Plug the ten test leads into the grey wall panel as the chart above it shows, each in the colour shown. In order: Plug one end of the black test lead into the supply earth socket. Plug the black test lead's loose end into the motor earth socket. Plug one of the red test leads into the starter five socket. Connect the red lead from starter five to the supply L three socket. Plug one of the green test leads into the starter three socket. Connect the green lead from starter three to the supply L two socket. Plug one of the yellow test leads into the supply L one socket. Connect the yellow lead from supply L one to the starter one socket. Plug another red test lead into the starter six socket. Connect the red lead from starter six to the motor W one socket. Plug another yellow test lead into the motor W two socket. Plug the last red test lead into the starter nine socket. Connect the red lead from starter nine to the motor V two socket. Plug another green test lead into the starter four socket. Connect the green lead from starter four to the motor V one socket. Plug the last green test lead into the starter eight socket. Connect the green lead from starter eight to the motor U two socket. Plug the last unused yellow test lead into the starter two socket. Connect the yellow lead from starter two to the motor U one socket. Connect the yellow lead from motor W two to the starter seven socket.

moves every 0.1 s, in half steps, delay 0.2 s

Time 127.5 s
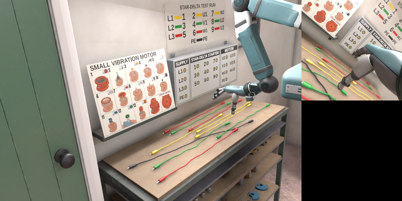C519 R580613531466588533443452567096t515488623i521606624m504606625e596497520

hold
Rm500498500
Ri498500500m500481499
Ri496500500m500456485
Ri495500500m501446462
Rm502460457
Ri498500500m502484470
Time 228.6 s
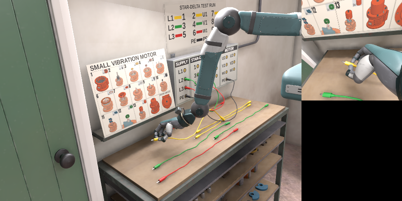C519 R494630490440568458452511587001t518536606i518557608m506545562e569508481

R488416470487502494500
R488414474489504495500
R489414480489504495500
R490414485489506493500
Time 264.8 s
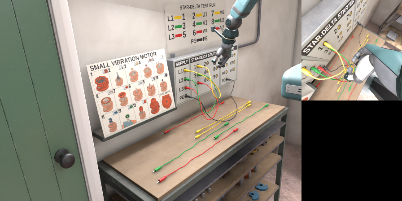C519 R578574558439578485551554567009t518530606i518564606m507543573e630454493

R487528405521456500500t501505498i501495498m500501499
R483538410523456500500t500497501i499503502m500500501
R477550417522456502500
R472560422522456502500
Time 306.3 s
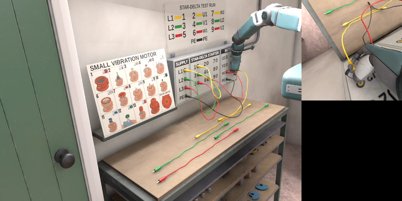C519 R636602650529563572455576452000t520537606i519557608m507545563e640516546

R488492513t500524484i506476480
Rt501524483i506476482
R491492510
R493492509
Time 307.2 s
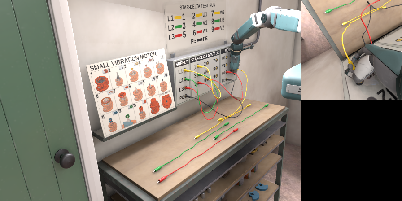C519 R635601651529563572456576452000t521537606i519557608m507545563e639517546

R488494515
R487492517
R491492516
hold
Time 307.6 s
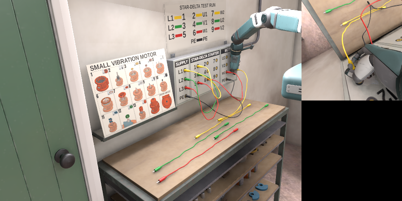C519 R635601651529563572456575452000t522537605i519557608m507545563e639519546

hold
R496494507t499518488i504480486
R499496502t499507496i501492496
R500496500t500499500i500501500
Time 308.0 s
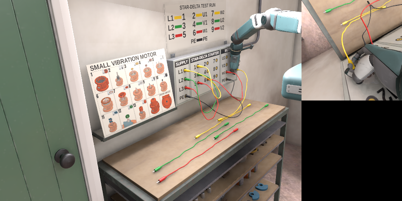C519 R635601651529563572456576452000t522538605i519557608m507545563e639518546

Rt500497500i499503500
Rt501495501i500504500
R501500502t497490501i499509499m500499505
R504500501t496492502m500498507
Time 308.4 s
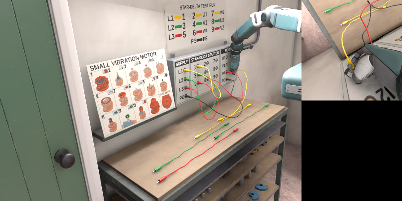C519 R634601651529562573456576452002t522535605i518560609m507545563e639516546

Rt496496500i499504499m500499506
R501500498m500500507
R499494489i500499500
R503486474
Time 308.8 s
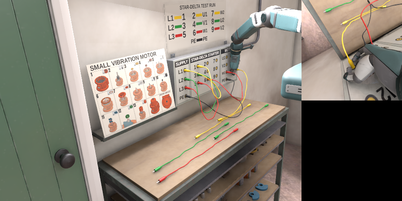C519 R635601651529562573456576453013t518527607i517567608m507544570e640517546

R521480446500502500500
R538480415500508500500
R537484394501516504500
R526492383502524507500
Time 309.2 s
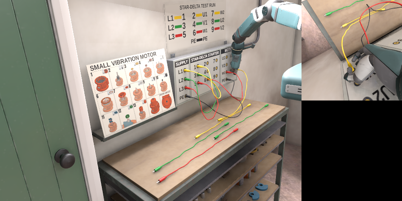C519 R639597641530562572454576454013t518527606i517567608m507544574e641499541

R508500380503534511500t500504499i501496499m500500499
R496506379504540516500t500501500i500499500m499500500
R490508379505542518500t500506498i501494498m500500499
R485510380505542520500t500500501i500500501m500500501
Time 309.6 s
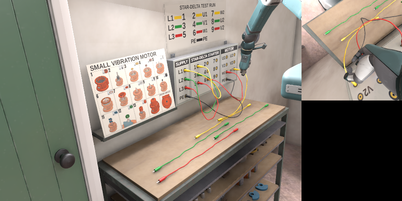C519 R642596619539562568442574466010t518529606i518565607m507544574e642480530

R483510379504542522500i500501501
R483510381502542521500
R480514385504542524500
R474520385503542526500
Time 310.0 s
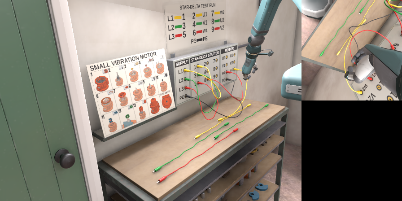C519 R640598593550565557425565491009t518530607i518564608m506544574e641469520

R466528389503540526500
R456536395503538528500
R447544405502536530500
R440552411502534532500
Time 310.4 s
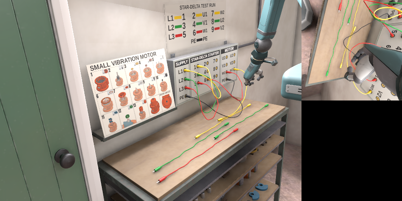C519 R634603569552573544415550517010t518529607i518565608m506544574e637466516

R433560421501530534500
R428566430499526533500
R422570437497524532500
R421572441495522534500
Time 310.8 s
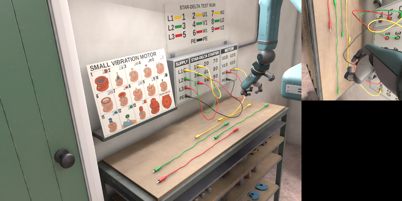C519 R622615551543584534412529538010t518529607i518565608m506544575e626474522

R420572443493522533500
R422570445491520533500
R432560454492516529500
R447546465494512523500
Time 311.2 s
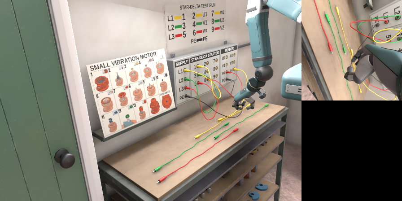C519 R606630539526593524415511552010t518529607i518565608m506544575e609492526

R464532473496508515500
R476522481497504512500
R486512490498502506500
hold
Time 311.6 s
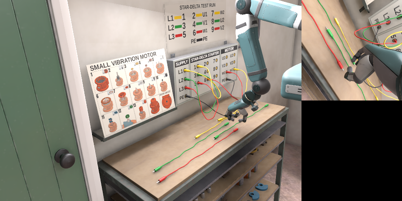C519 R596639532514597518419501558010t518529607i518565608m506544575e600502526

R498500499
hold
R498504499
R498524499
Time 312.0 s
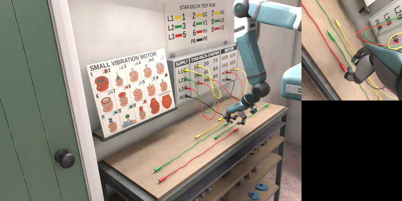C519 R594641531512598518419499558010t518529607i518565608m506544575e600503525

R500546500498500499500
R500548500
R500536500
R500520500
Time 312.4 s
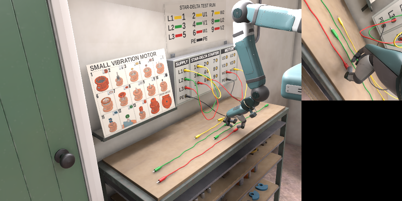C519 R594648531513598517419500559010t518529607i518565608m506544575e598511527

R500512500
hold
hold
Rt500505500i500496501
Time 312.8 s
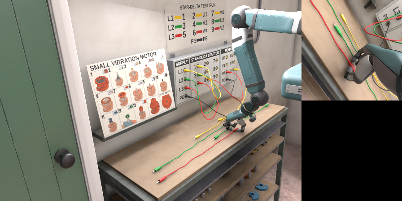C519 R594651531512598517419500559010t518529607i518564607m506544575e598514528

hold
R502504499i501495500
Rt500502500i501495500
Ri501495500
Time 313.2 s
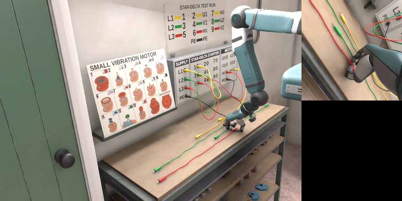C519 R594651531512598517419500559004t518534607i518562608m506544575e598514528

Rt500502499i500495500
Rt500499499i500498499
Rt501505497i501494497m500500497
Rt501510495i502490495
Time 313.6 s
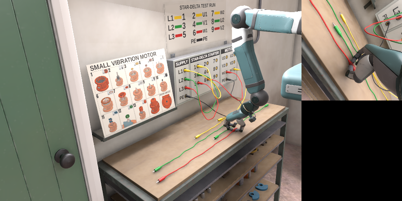C519 R594651531512598517419500559002t518534606i518559607m506544575e598514528

Rt501512494i502489495m500500497
Ri502489495m500500497
Rm500500497
Rm500500497
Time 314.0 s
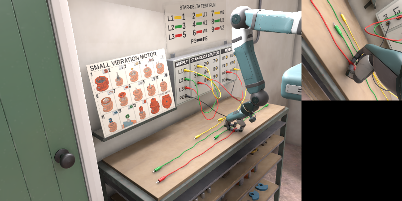C519 R594651531512598517419500559000t518536605i519557607m506544571e598514528

Rm500500497
R502502501
Rm500500497
hold
R502500499m500500497
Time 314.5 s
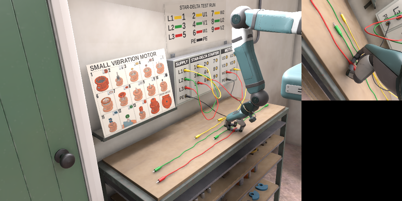C519 R594651531512598517419500559000t518536605i519557607m507544566e598514528

R502494499
R504482501
R509456507501500498500t501507496i502492496m500501499
R519436515502502494500t501504498i501495498
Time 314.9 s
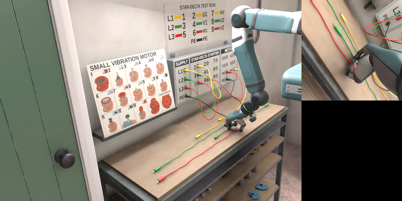C519 R594649531513598517419500559000t518536606i519557607m507544563e598512527

R546442537501504488500
R573458559503506482500
R589472570501508480500
R594476574502506478500t501506497i501494497
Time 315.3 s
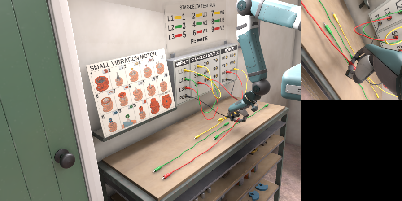C519 R603638538520596518421505561001t518535606i519557607m507545563e608498529

R596476574500504477500t501507496i501493496
R598476575498504479500t501509496i502492496
R597476577498502479500t501510495i502491495
R597476577497500481500t501511494i502490494
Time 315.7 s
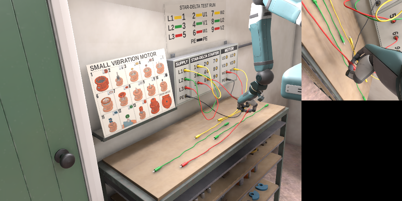C519 R623633553536592517425518563000t518536606i519557607m507545563e626490533

R596476574495498480500i501489494
R598476575495498482500t502512494i501488494
R598476575495496482500
R598478573492494483500
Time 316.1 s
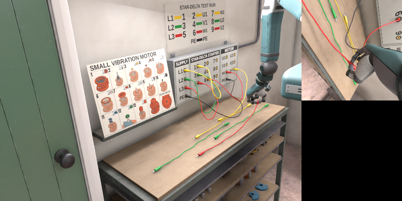C519 R643628569548587514427530562000t517536605i519557607m507545563e642485534

R596478572492492483500
R594476572492488485500
R583474567488480482500
R561476556488470482500
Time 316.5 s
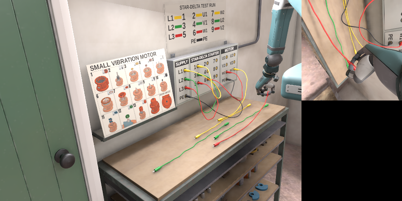C519 R663623584557581512428542555000t518536606i519557608m507545563e653484533

R519480530488462484500
R474486503489456487500
R441486488491452487500t501508496i501492495
R424486483491450487500t501505498i501495497
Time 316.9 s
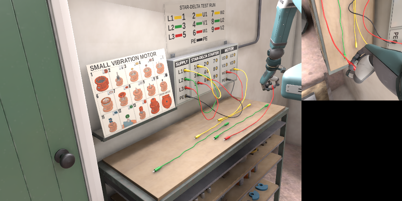C519 R668618591562576521422555531000t518536606i519557608m507545563e655484533

R414480487491450489500
R409474498492452490500t501506497
R402468508494452492500
R396462517494450492500
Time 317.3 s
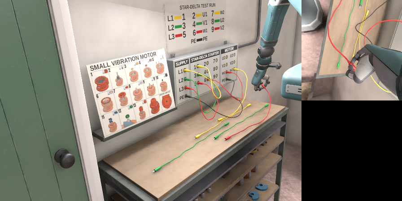C519 R651614590557573539422562498000t518536606i519557608m507545563e645480530

R394456525494452492500t501507497i501493496
R394456529494454492500t501509496i502491495
R397458534494458492500t501510495i502490494
R402464539496462493500t501511494
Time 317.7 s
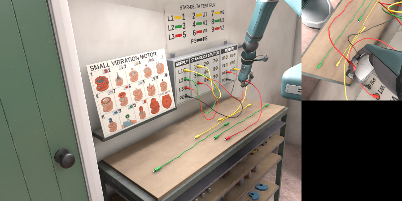C519 R628605595545571554432566469000t518536606i519557608m507545563e635477527

R412480548497472495500t502512494i502488493
R425494554499480498500
R443502551501488498500
R459504543502494501500
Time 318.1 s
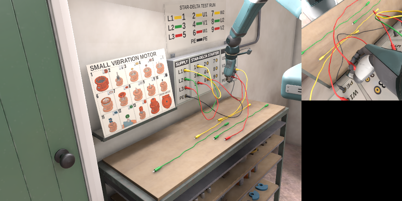C519 R610600605535572561443567453000t517536606i522556608m507545563e627482529

R473504530502498501500
R482504520t502508496i497492495
Rt502504498i496495496
R497500503
